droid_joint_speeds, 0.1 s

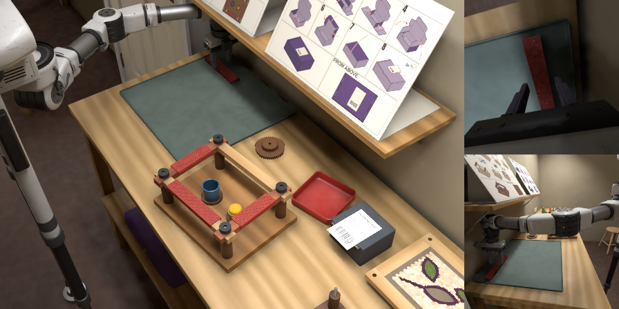R joints -42 86 92 61 97 88 -109, 884 149 847, 0 9 -100, 100 0 0, 51. Torso joints 636. Base. Camera 49 -1279 2018, 37 61 -70, 83 -55 -4

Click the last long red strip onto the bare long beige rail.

[0.01, -0.09, 0.06, -0.01, 0.05, -0.09, -0.01, 0.53, 0.000, 0.000, 0.000, 0.00]
